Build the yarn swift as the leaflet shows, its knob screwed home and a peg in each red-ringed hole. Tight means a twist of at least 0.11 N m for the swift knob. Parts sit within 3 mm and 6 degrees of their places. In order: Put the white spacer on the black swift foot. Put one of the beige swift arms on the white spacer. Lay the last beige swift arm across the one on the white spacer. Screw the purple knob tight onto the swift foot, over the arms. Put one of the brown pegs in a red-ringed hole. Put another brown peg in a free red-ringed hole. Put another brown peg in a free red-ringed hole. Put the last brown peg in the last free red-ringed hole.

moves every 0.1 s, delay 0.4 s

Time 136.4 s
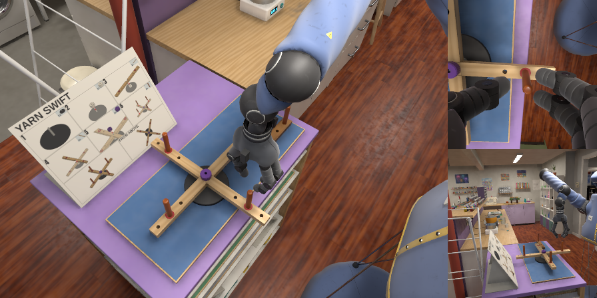C554 R519681356503600500578498437029t500474677i515525678m485525679e588557430

R521505547e535506531
R521506548e536508531
R522506548501500500500e537509530
R522506548e537510529
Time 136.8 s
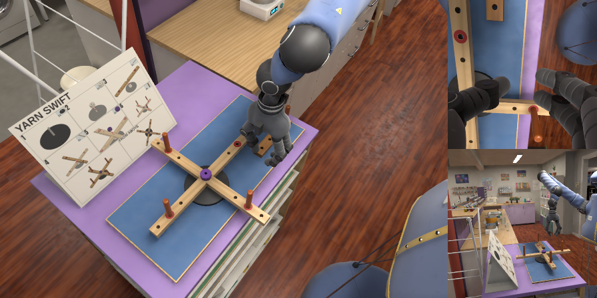C554 R528684378502600500578499437029t500473677i515525678m485525679e602559446

R522506548501500501500e538511527
R521506548e539511525
R521505548e538512522
R520505545e535512520
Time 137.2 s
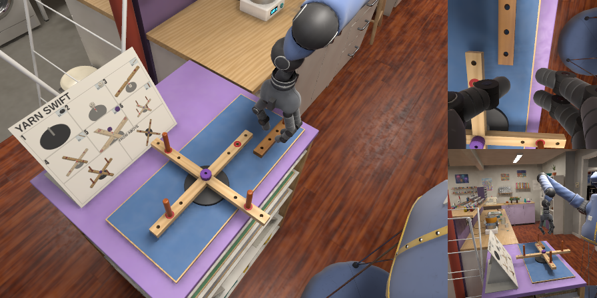C554 R538687400501600500578499438029t500473677i515525678m485525679e618562459

R518505539e531511517
R513503528e522508511
R508501516
R503499506
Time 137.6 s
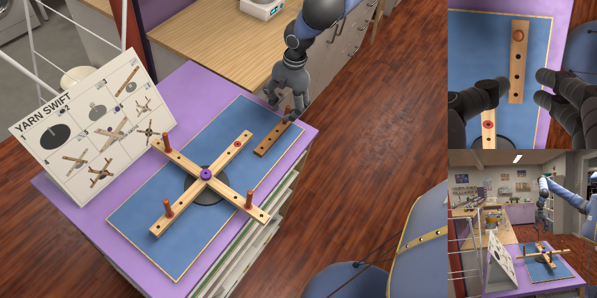C554 R548690422500600499578500438029t500473677i515525678m485525679e637567470

hold
hold
hold
R500501499
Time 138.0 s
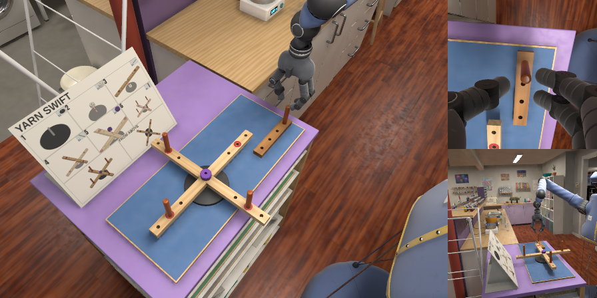C554 R553692433500600499578500438029t500473677i515525678m485525679e647570475

R500505499
R500510498
R501514498
R501516498
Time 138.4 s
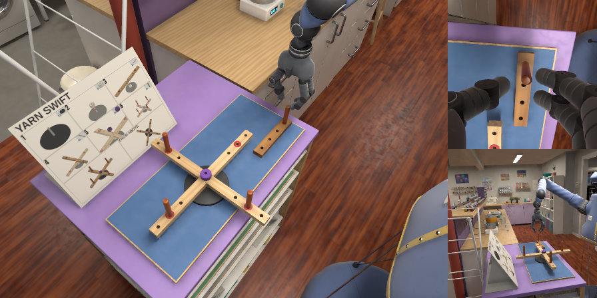C554 R553692433500600500578500438029t500473677i515525678m485525679e647570475

R500516498
R500511498e498506504
R501506499e500503502
hold
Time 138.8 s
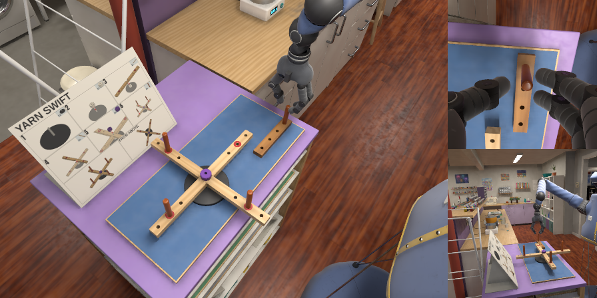C554 R553698433501600500578500438029t500473677i515525678m485525679e645573476

hold
R500499498t500505500i500495500m500494500
Rt500506500
Rt500506500i500494500m500493500
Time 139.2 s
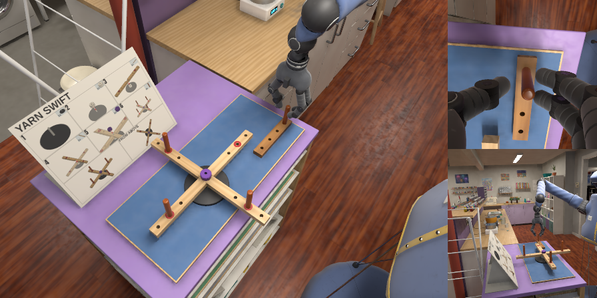C554 R553702434500600500578500438029t500473677i515525678m485525679e643575477

Rt500506500i500494500m500493500
Rt500506500i500494500m500493500
Rt500506500i500494500m500493500
Rt500506500i500494500m500493500
Rt500506500i500494500m500493499
